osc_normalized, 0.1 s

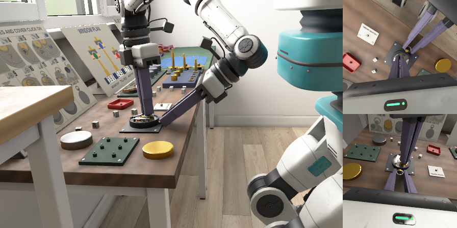R 432 61 19, 79 -6 -61, -7 -100 0, 24. L 484 46 41, -6 -2 -100, -59 81 2, 4. Base. Camera 336 804 272, 11 -95 -31, -99 -9 -6

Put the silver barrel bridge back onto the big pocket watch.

[0.000, 0.000, 0.000, 0.000, 0.000, 0.000, 0.79, 0.004, 0.004, 0.008, 0.010, 0.003, 0.101, 0.31, 0.000, 0.000, 0.000]
